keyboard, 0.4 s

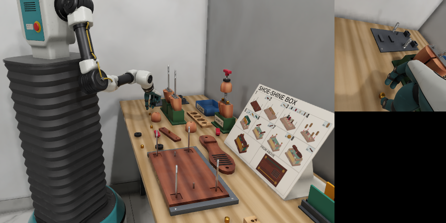R -104 484 1482, -13 99 7, 51 1 86, 26, tips 15 27 125, 24 67 125, 6 67 126, -10 40 66, -21 39 60. Base. Camera 536, 0 33 94, 100 1 0

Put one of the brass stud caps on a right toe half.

> f2 x1
